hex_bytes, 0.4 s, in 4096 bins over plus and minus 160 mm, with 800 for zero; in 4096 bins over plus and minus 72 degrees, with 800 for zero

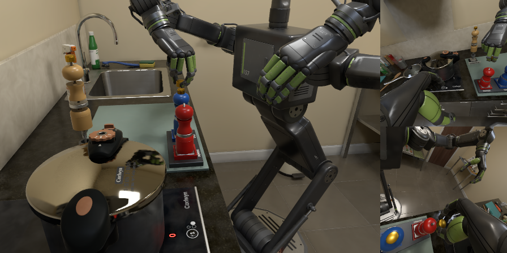R -27 233 756, -2 100 2, 79 2 -61, 15, tips 16 32 124, 24 62 125, 6 61 125, -10 43 56, -22 42 51. L 181 188 559, -17 92 34, 89 0 45, 70, tips 15 -4 124, 21 -89 125, 4 -89 125, -13 -90 122, -27 -92 108. Base. Camera 487, 0 44 90, 100 0 0

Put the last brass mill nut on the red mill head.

7668769C18087FF7EAFFF7E87C281480481980780280E7FF80080080080080080080D801802800800800432800800800800800800800800800800800800800800800800800800
